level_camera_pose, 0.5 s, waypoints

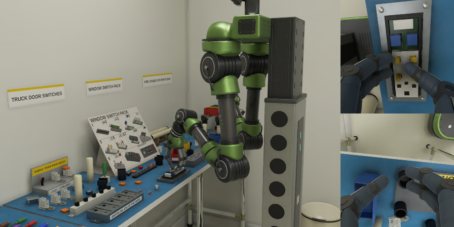R 348 450 2159, 0 100 0, -28 -1 -96, 24, tips 0 -21 146, 12 20 147, -12 20 147. L 19 501 1633, 4 99 -10, -79 9 60, 15, tips 0 18 146, 12 -14 147, -12 -14 146. Base. Camera 545, 0 16 99, 100 1 0
R587612790500600500472499404024t500500500i500500500m500500500 L505625658504599490421509560015t500500500i500500500m500500500 B500500500

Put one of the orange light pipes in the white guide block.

R587612790500600499472499404024 L493620676503599490418509557014t500499500i500500499
